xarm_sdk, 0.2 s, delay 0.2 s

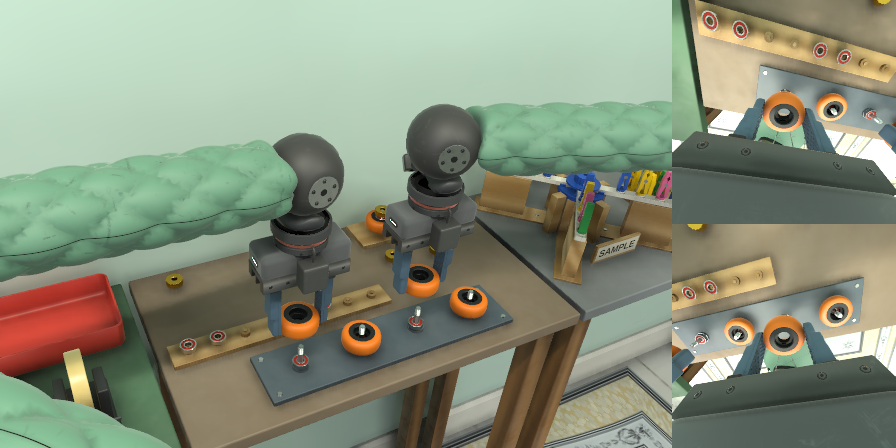R 603 159 95, 1 0 -100, 38 -93 0, 53. L 532 328 93, 0 0 -100, 37 -93 0, 52. Camera -78 365 667, 81 -10 -57, -9 -99 6
right.set_servo_cartesian([603.1, 159.0, 95.5, 180.0, -0.5, 22.1])
right.set_gripper_position(409)
left.set_servo_cartesian([531.9, 327.8, 92.6, -179.8, -0.2, 21.7])
left.set_gripper_position(405)

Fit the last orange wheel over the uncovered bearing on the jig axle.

right.set_servo_cartesian([595.6, 155.9, 42.1, 180.1, -0.1, 22.1])
right.set_gripper_position(296)
left.set_servo_cartesian([528.3, 323.1, 41.8, -180.1, 0.1, 21.8])
left.set_gripper_position(292)
